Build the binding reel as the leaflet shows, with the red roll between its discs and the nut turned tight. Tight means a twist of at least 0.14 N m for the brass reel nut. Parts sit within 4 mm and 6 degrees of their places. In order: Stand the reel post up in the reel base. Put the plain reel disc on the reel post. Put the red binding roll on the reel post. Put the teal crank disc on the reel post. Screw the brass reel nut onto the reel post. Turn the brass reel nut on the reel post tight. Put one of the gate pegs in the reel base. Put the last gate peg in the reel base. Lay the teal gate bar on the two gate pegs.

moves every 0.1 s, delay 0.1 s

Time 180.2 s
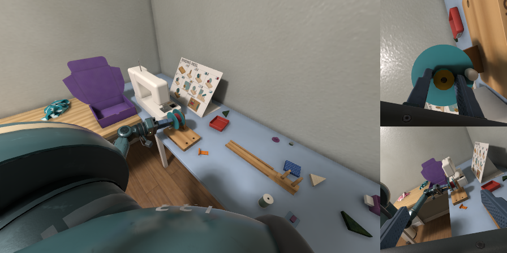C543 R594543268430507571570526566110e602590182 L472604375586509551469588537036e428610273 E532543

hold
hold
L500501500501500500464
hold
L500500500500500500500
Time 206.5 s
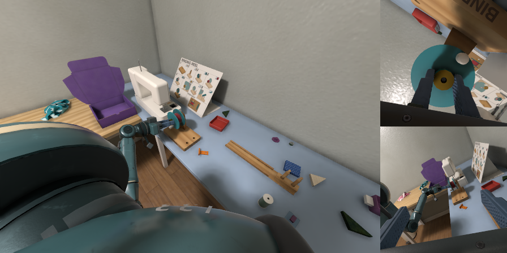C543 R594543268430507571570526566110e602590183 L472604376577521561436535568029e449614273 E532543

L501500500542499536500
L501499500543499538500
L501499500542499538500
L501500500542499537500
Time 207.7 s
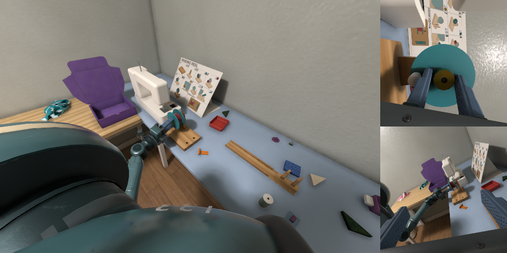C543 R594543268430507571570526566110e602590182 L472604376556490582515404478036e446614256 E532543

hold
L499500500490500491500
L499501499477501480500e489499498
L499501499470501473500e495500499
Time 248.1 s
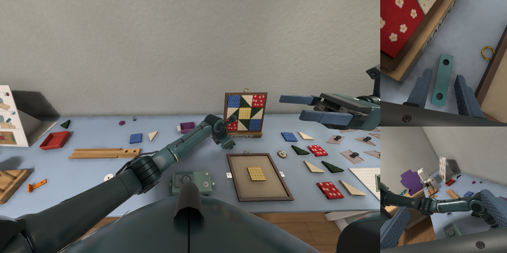C544 R558542315403507523524526594110e610589246 L548628350551584518535499406036e464584290 E500545

hold
L500500500500500500464
hold
hold
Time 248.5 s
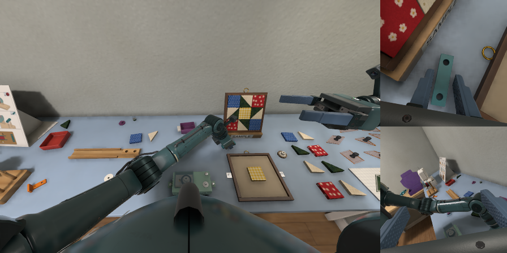C544 R558542315403507523524526594110e610589246 L548628350551584518535499406026e464584290 E500545

hold
hold
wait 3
L500497499
L499493498
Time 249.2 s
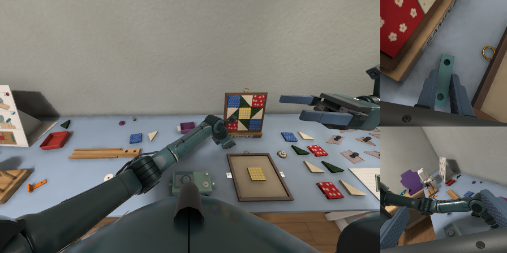C544 R558542315403507523524526594110e610589246 L548628350551584518535499406019e464584290 E500545

L497487496
L495481494501500500500
L490473492503500499500
L484467491506500497500
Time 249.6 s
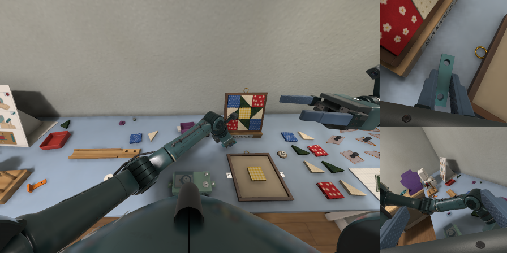C544 R558542315403507523524526594110e610589246 L546621348551584520536500407019e462585290 E500545

L477464492509500496500
L472462495512500496500
L471465497514500496500
L474471498513500496500
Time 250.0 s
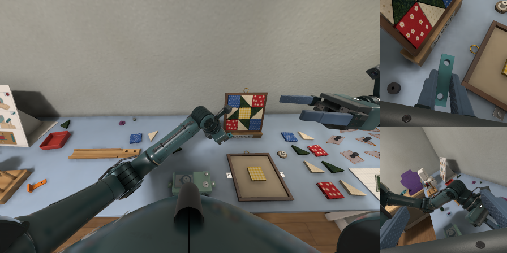C544 R558542315403507523524526594110e610589246 L535605345555577532536513408019e449590289 E500545

L481478499510500497500
L489486500506500499500
L495494500
hold
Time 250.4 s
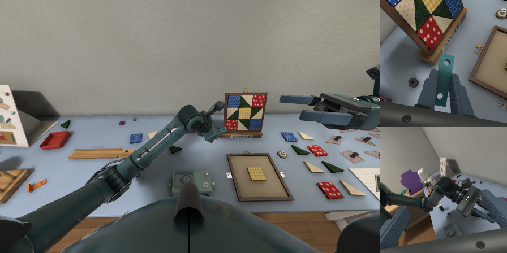C544 R558542315403507523524526594110e610589246 L528597345557571542537523410019e440592287 E500545

L500500500
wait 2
B497504505
B492510513
B486517523
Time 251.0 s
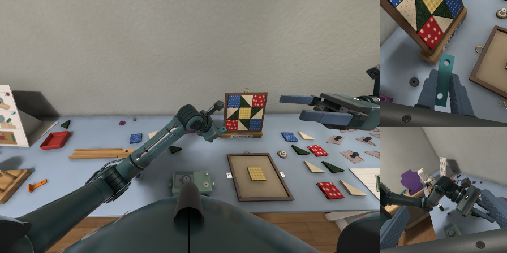C545 R558543314403507523524526594110e610589246 L528597345557571542537523410019e439592287 E500545

B480523531
B476527538
B473530542
B471532545
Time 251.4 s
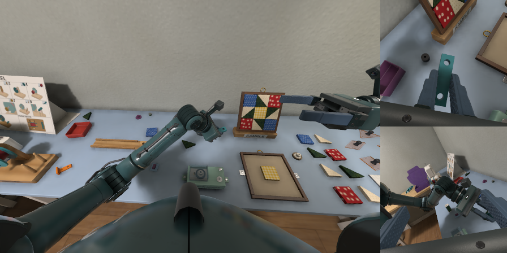C544 R558542315403507523524526594110e610589246 L528597345557571542537523410019e439592287 E500545

B471533546
B472532544
B475529541
B478525535
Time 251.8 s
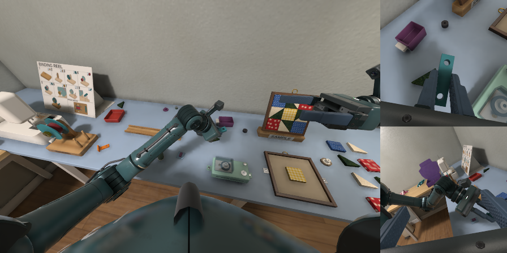C544 R558542315403507523524526594110e610589246 L528597345557571542537523410019e439592287 E500545

B483520528
B488513519
B494506510
hold
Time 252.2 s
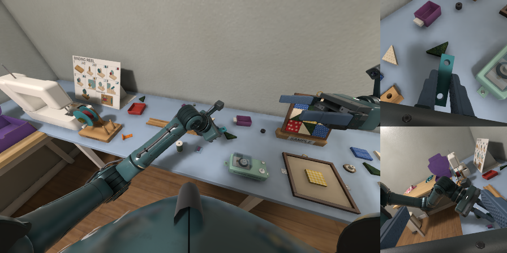C544 R558542315403507523524526594110e611589246 L528596345557570542537523410019e440592287 E500545

hold
hold
hold
L499500500
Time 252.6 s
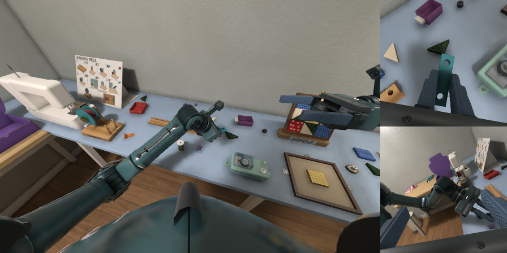C544 R558542315403507523524526594110e610589246 L528597345557571542537523410019e439592287 E500545

L494498501500499500500
L486496503499497500500
L474493506498494501500
L464490508497492501500
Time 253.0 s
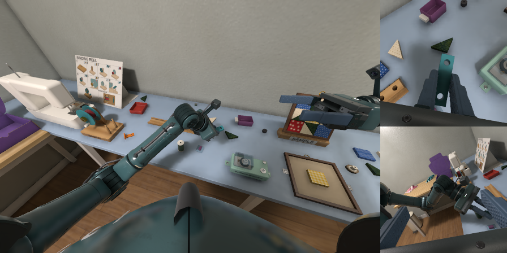C544 R558542315403507523524526594110e610589246 L525596345556571543539523411019e438592287 E500545

L453488510497489501500
L445487512496487502500
L441488513496487502500
L441489513496488502500
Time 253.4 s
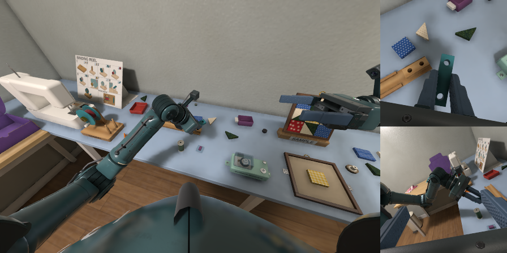C544 R558542315403507523524526594110e610589246 L502590350547574548554519418019e428591287 E500545

L440491513496488501500
L440492513496487501500
L439495512495487501500
L440496512496487501500
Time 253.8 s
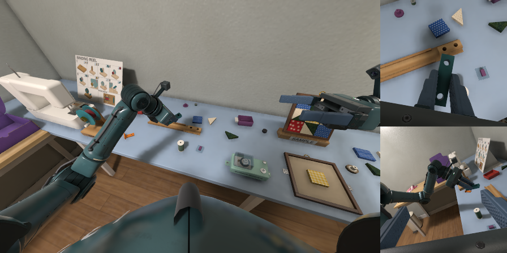C544 R558542315403507523524526594110e610589246 L479587355537578551566516427019e415589285 E500545

L439498513496487501500e477495491
L438500513496488500500
L438503512496488499500
L439504512496488499500
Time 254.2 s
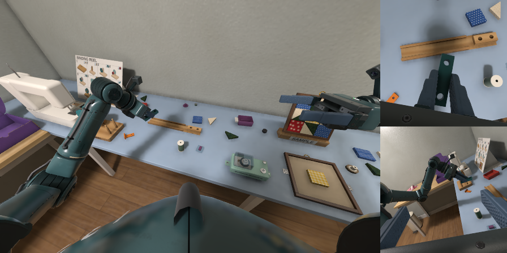C544 R558542315403507523524526594110e610589246 L449586360527581552580511441019e404586281 E500545

L440505512496488499500
L441506512497489499500
L442509512498489498500
L442511512498489498500
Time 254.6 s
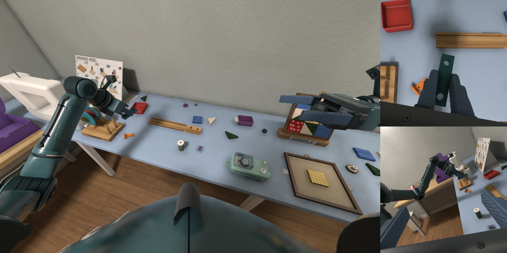C544 R558542315403507523524526594110e610589246 L427588365521583551588507453019e395583277 E500545

L443513511497490498500
L446513511498490498500
L453516509499491498500
L463520507499493498500
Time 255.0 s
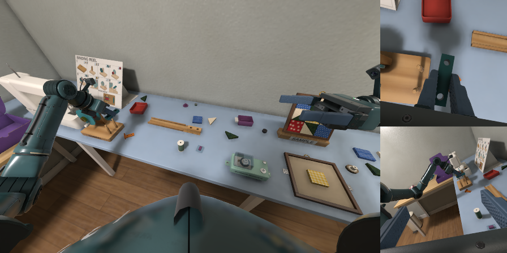C544 R558542315403507523524526594110e610589246 L400594370516585551595501469019e390580274 E500545

L476521504499496499500
L486519503500498500500
L495515501500499500500
L499510500
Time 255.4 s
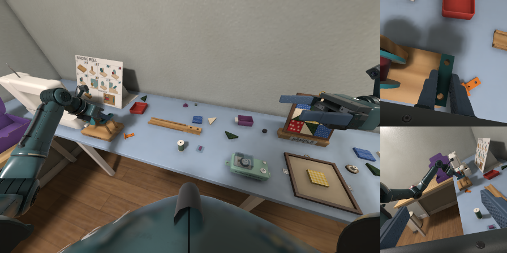C544 R558542315403507523524526594110e610589246 L390603372514585551597499474019e389580273 E500545

hold
L501501500
hold
hold
hold
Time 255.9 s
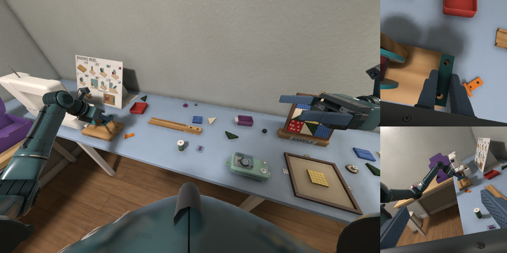C544 R558542315403507523524526594110e610589246 L391605372514585551597499474019e390580273 E500545

hold
L500501500
L499504500
L499506500501499500500
L499506500
L500505500
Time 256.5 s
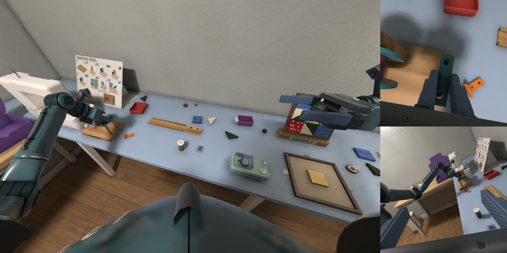C544 R558542315403507523524526594110e610589246 L390606372514585551597499474019e390581272 E500545

L500505500
L500507500
L500506500
L500505500
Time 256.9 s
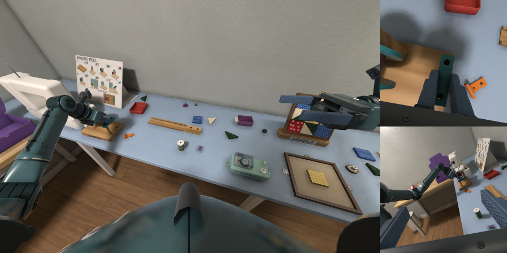C544 R558542315403507523524526594110e610589246 L390609372514585552597499475019e390582271 E500545

L500506500
L500506500
hold
hold
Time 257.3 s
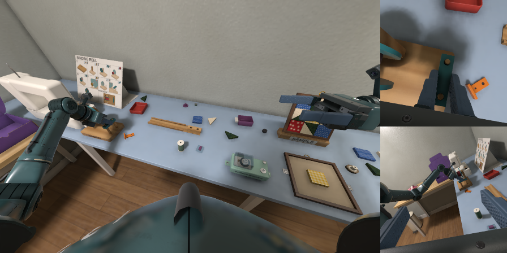C544 R558542315403507523524526594110e610589246 L390611372514584552597499475019e391583271 E500545

L500502500500500500517
hold
hold
hold
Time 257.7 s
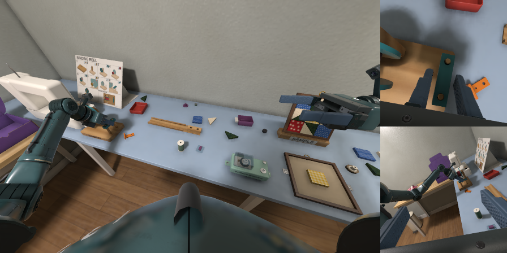C544 R558542315403507523524526594110e610589246 L390611372514584552597499475036e391583271 E500545

hold
hold
L500495498
L500490495
L498482491
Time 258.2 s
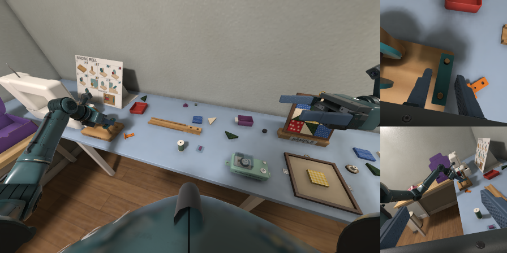C544 R558542315403507523524526594110e610589246 L390610371514584552597499475036e390583271 E500545

L496473488500498500500
L489465486502494500500
L482461484504491500500
L472458484505487500500e487494487
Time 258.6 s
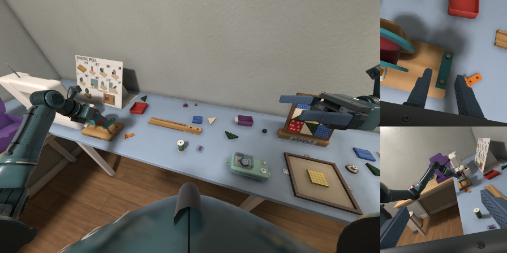C544 R558542315403507523524526594110e610589246 L387597366511583554598500481036e386581267 E500545

L465457485506483501500
L462457485507481502500
L461457485507481503500
L465463486506483503500
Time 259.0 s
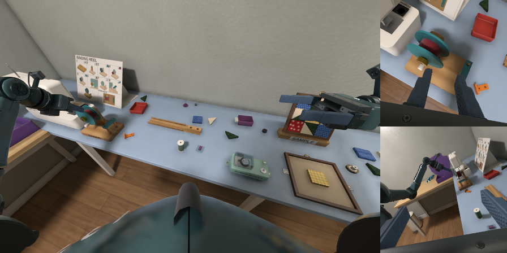C544 R558542315403507523524526594110e610589246 L372578359494577563600503506036e381577262 E500545

L470468488506485503500
L478478492504490502500
L486486495502494501500
L493493498501497501500
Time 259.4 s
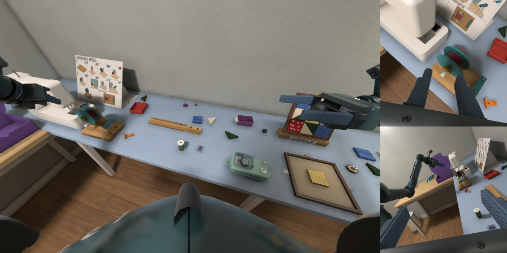C544 R558542315403507523524526594110e610589246 L360566354479572566597505525036e377573259 E500545

hold
hold
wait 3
L501501500
hold
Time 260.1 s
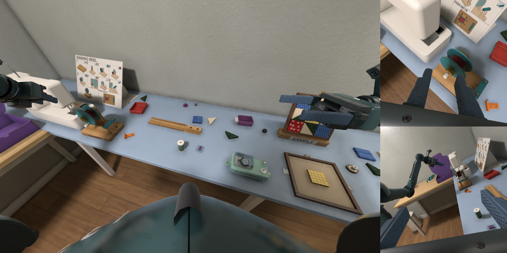C544 R558542315403507523524526594110e610589246 L359565354478572566596506527036e376572259 E500545

hold
hold
hold
hold
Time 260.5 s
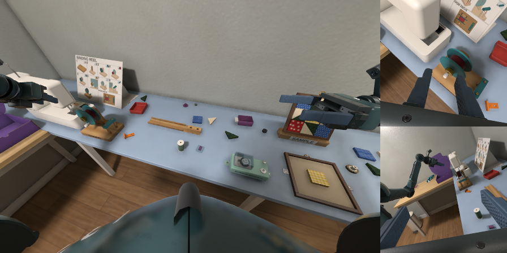C544 R558542315403507523524526594110e610589246 L360565354478572566596506527036e376572259 E500545

hold
hold
hold
hold
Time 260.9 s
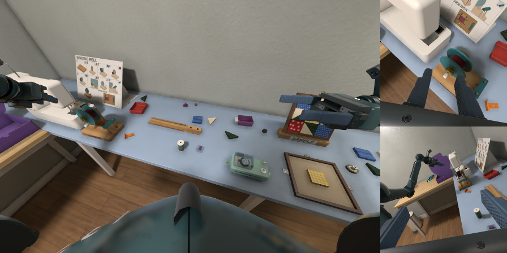C544 R558542315403507523524526594110e610589246 L360565354478572566596506527036e376572259 E500545

done
